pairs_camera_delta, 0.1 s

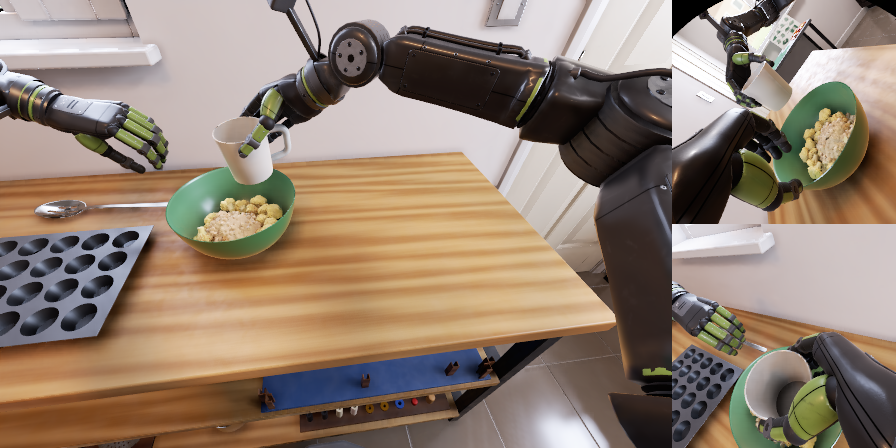R -149 -134 442, -68 71 20, -37 -56 74, 73, tips 16 7 124, 21 93 125, 3 95 125, -13 94 121, -28 88 109. L -344 -109 498, 36 52 77, -93 16 33, 33, tips 15 -23 125, 21 -71 125, 4 -70 125, -13 -71 122, -28 -73 109. Base. Head -7 43. Camera 435, 0 -73 -68

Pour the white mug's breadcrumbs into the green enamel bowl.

R: position x=+16 y=+41 z=-30 rotation rx=-2.1 ry=+2.3 rz=+3.4 grip=-15 thumb thumb_x=+0 thumb_y=+33 thumb_z=-5 index index_x=+0 index_y=-19 index_z=+0 middle middle_x=+1 middle_y=-11 middle_z=+0 ring ring_x=+1 ring_y=-5 ring_z=+0 little little_x=+0 little_y=+1 little_z=+0 | L: position x=+0 y=+0 z=+0 grip=-1 thumb thumb_x=+0 thumb_y=+0 thumb_z=-1 index index_x=+0 index_y=+0 index_z=+0 middle middle_x=+0 middle_y=+0 middle_z=+1 ring ring_x=+0 ring_y=+0 ring_z=+0 little little_x=+0 little_y=+0 little_z=+0 | base forward=+0 left=+0 turn_left=+0.0
